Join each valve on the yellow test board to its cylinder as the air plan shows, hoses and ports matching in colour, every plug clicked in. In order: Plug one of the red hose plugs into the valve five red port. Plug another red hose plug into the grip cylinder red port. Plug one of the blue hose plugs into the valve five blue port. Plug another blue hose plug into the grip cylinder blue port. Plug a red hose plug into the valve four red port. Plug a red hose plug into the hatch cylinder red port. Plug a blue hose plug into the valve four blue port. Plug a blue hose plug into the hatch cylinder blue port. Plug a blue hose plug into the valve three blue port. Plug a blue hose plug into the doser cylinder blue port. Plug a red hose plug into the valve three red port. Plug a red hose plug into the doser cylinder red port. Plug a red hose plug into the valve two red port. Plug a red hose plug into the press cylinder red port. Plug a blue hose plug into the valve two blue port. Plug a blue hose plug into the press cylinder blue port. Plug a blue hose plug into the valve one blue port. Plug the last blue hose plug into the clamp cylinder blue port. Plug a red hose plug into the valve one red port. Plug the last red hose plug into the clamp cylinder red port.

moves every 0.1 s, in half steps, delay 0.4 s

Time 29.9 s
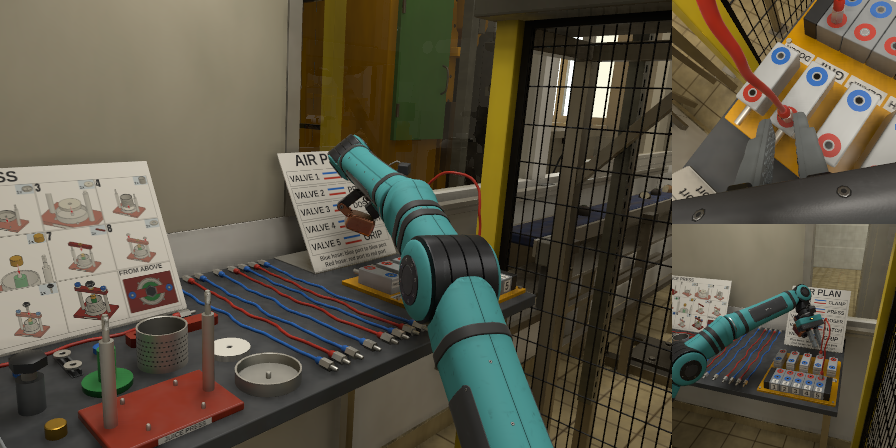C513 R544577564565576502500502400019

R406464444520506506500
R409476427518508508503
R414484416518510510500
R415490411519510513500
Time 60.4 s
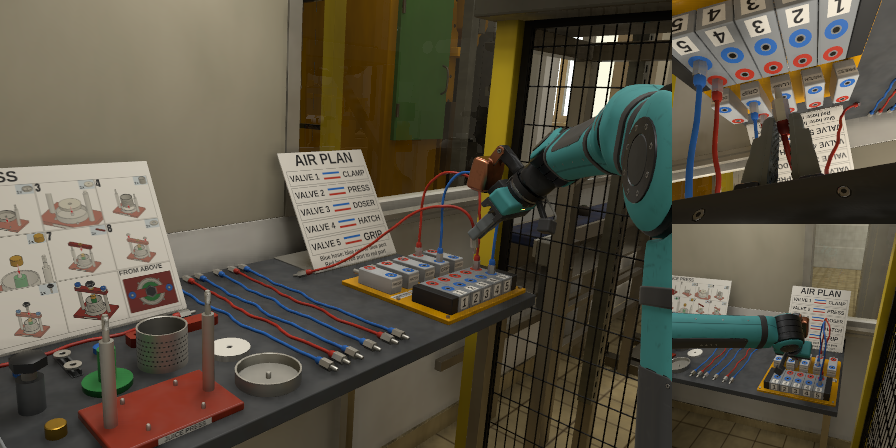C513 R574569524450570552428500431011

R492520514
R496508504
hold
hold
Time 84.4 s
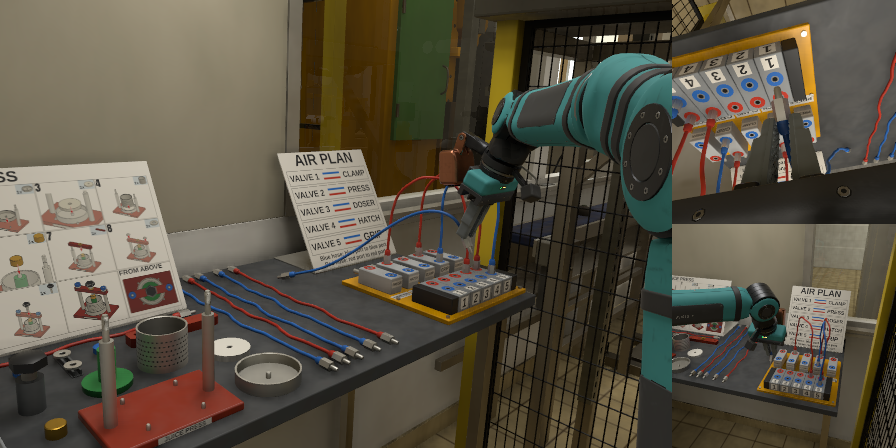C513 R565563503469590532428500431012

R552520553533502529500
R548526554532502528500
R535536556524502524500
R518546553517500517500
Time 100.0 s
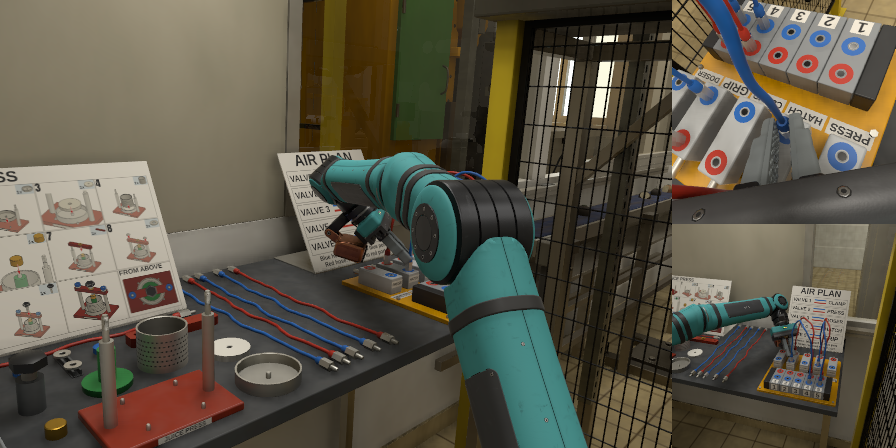C513 R542586534572569491483505402021

R454450504502502498500
R430438508500506500500
R410436510505508505500
R396438509514504510500
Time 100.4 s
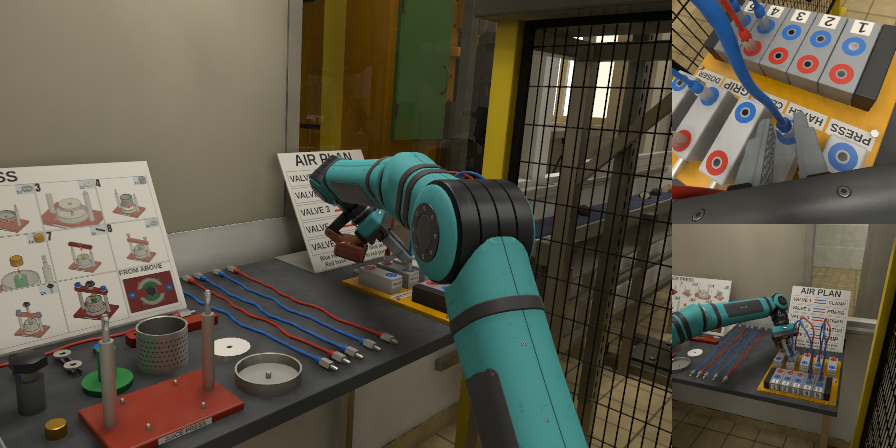C513 R542585534572569492483506402019

R389440506525498513500
R388444501533492513500
R395450495537488513500
R409462484536488509500
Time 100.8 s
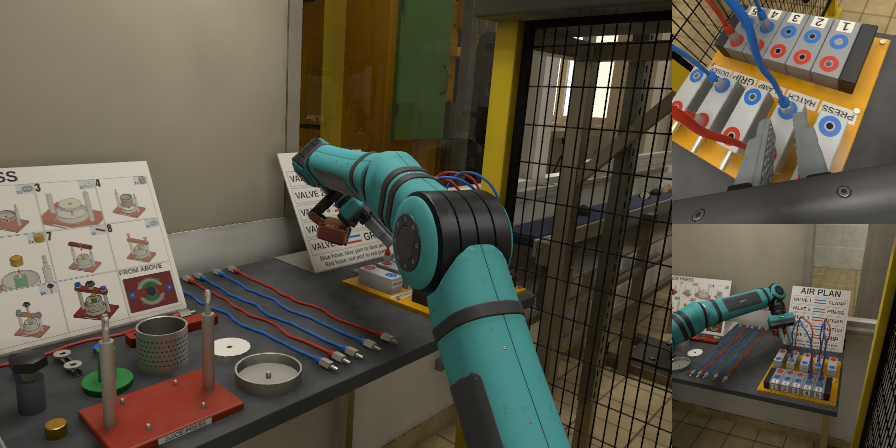C513 R528574536571570491480508402019

R427476471528494509504
R452492456511508514500
R474504442495522519500
R497514423484532520500
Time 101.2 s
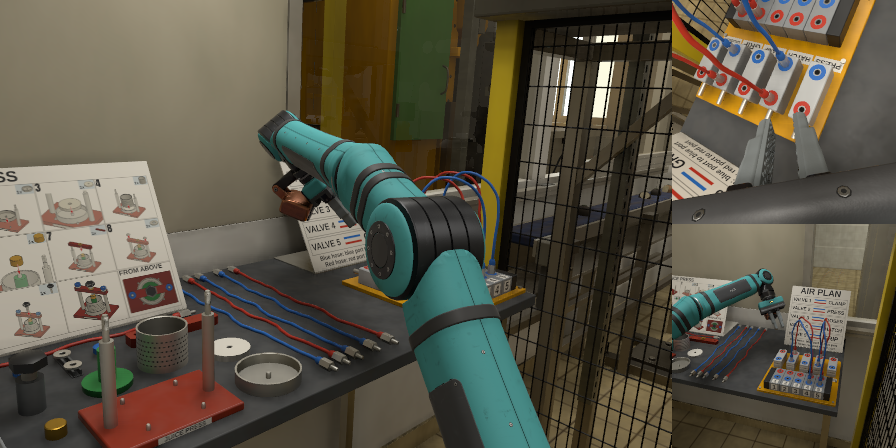C513 R508565536565576509483526405019

R513522406480536518500
R524528390480538515500
R530534379481538512500
R532536373482538508500
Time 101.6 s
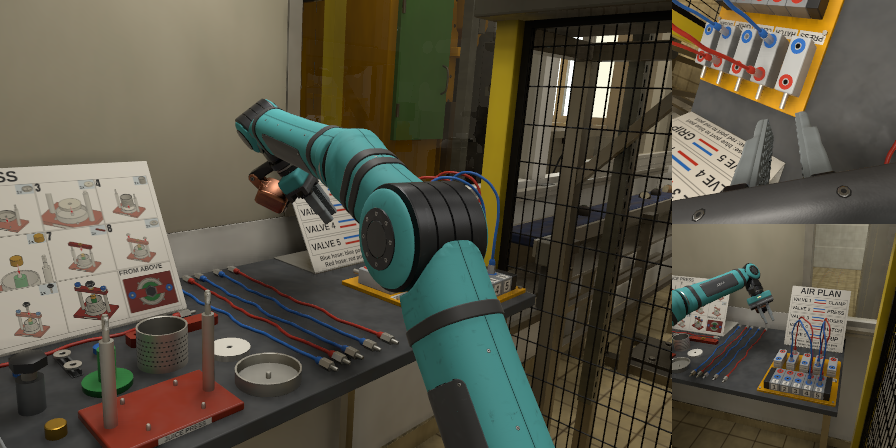C513 R499564528559580509474530408023

R533538371483536507500
R531538371485534507500
R532538371485532506500
R532540374485532504500
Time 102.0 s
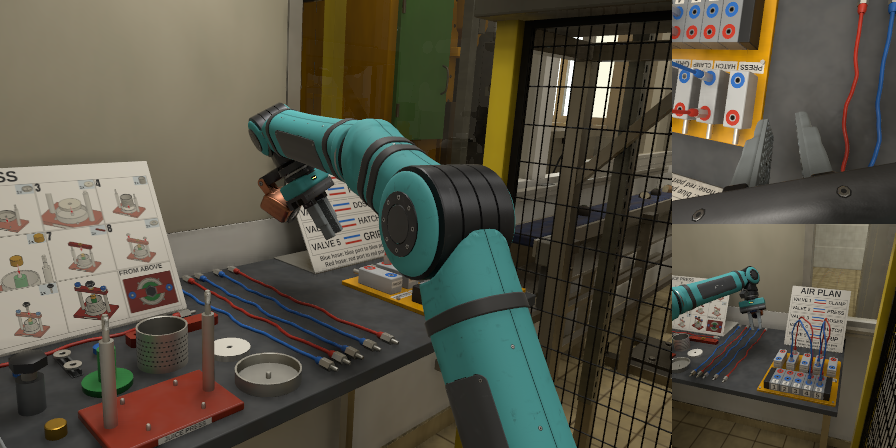C513 R503570508551585486451516414023

R532544381486530502500
R529546393486526500500
R521546412489522500500
R512548441492514500500
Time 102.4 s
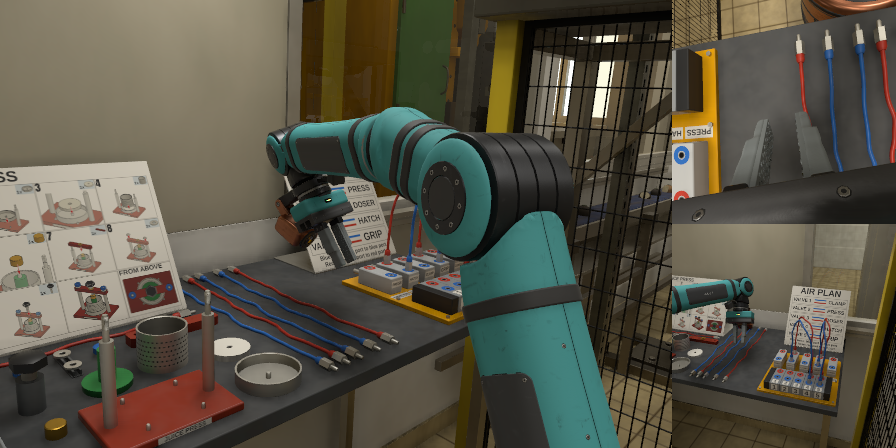C513 R509578485544584468434506425023

R507542467496508502500
R504526485
hold
R501498496
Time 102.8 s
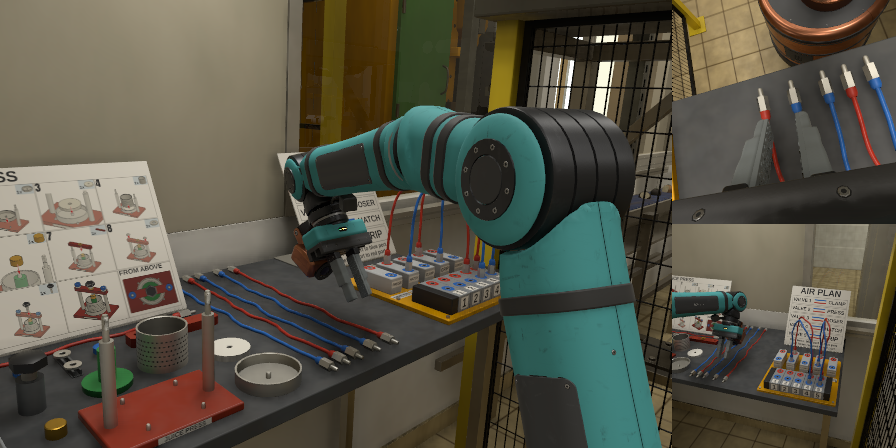C513 R514587467538581455423501437023

hold
hold
R503520492500494500500
R506542489500488500500
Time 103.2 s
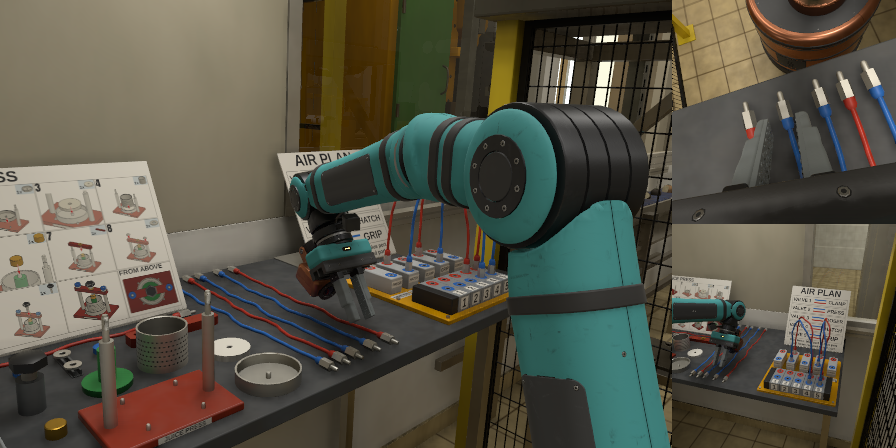C513 R515592464536581454421500438023

R507550488500486500500
R506540490503488500500
R504522493
R501508496
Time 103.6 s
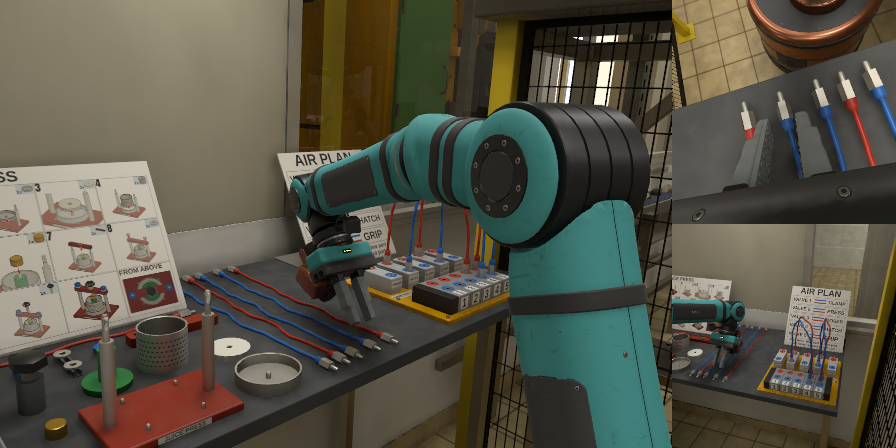C513 R515595463538581455423500436023

hold
R500498497500500500500
R500498497500500500478
hold
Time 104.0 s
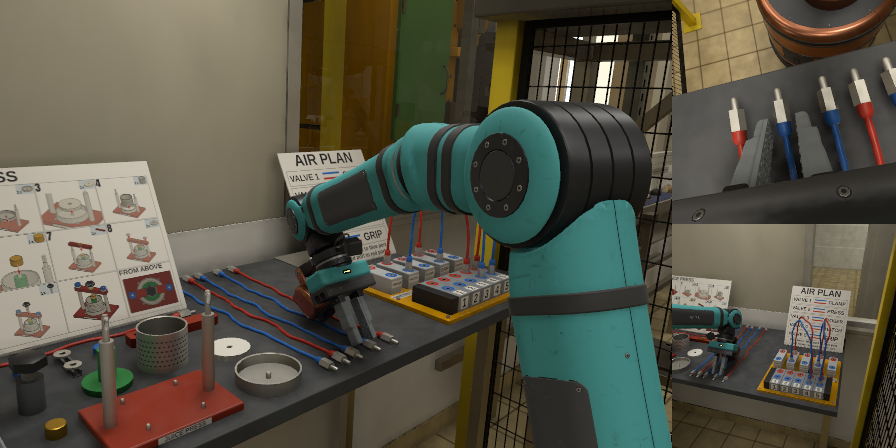C513 R516601462540581457427500432023

hold
hold
hold
hold
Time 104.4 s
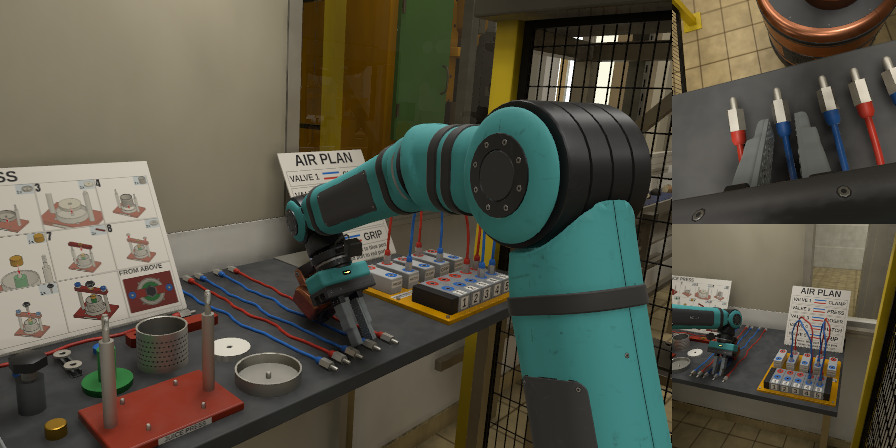C513 R516601462540581457427500432012

R503474500504500504500
R509450503509500508500
R522432512518500516500
R533432523523500522500
R545434534528500526500
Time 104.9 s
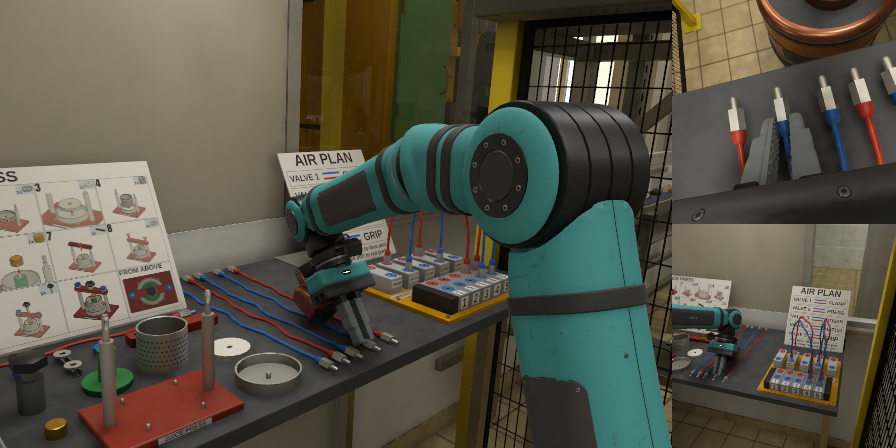C513 R516601462540581457427500432012

R554438539529500527500
R557442539531498529500
R558442540531498529500
R555442541532500527500
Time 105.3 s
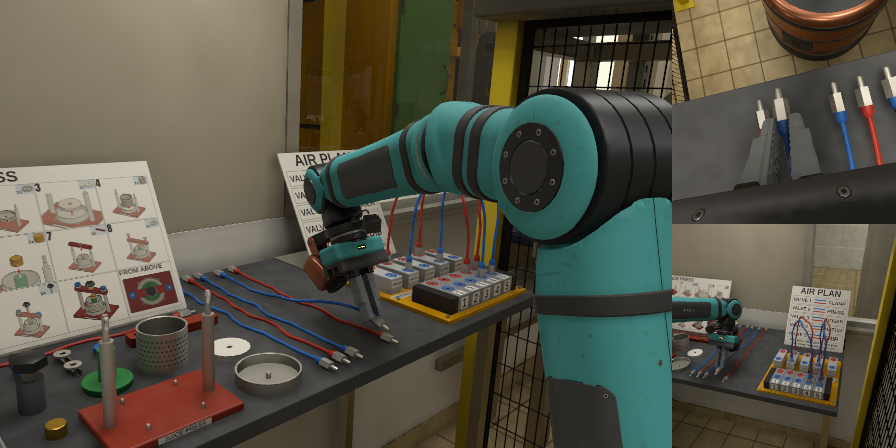C513 R521588467529590469427500432012

R556442542532500527500
R558442541532500527500
R559442539531500529500
R556446539531500529500
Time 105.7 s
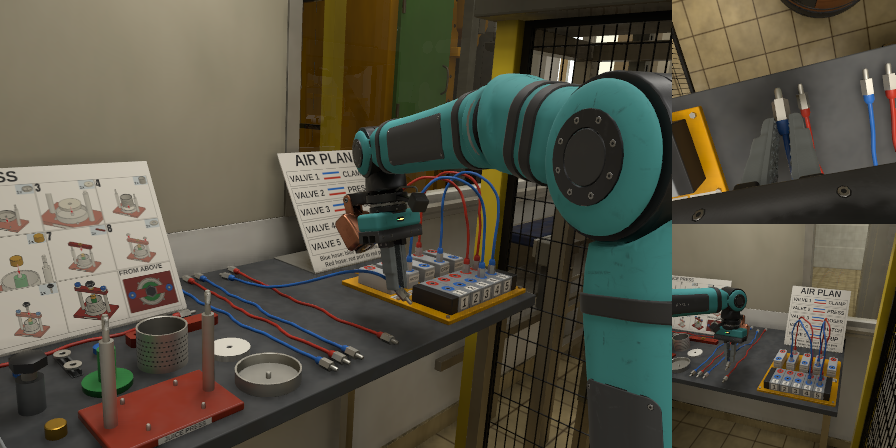C513 R532578475511598487427499431012

R558450541531500529500
R558462544533500529500
R558476547533500529500
R558494552532500527500
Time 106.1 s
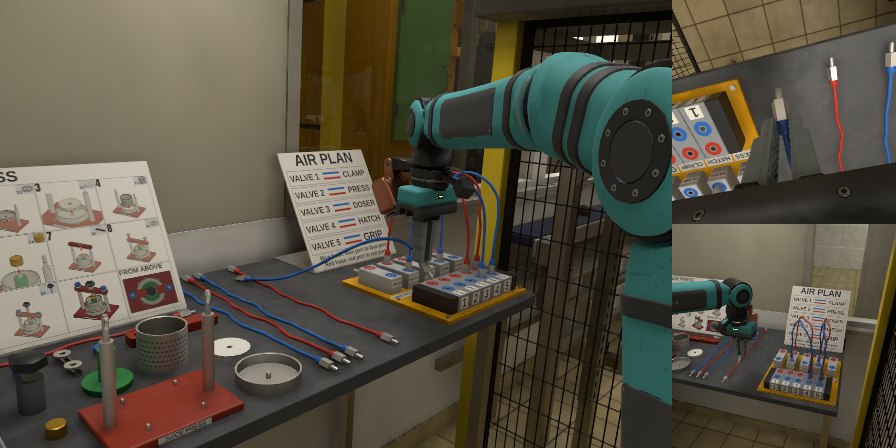C513 R542568483493600506427499431012

R558506555530500529500
R558514558530502529500
R559516557530502529500
R558518558532500528500
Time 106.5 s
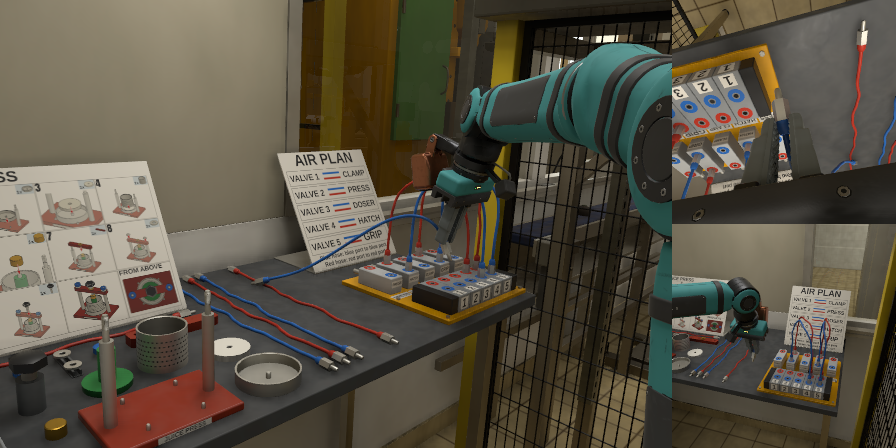C513 R553563492475593526428499431011

R557520556531500529500
R555522558530500529500
R554526560530500529500
R538536559526500522500
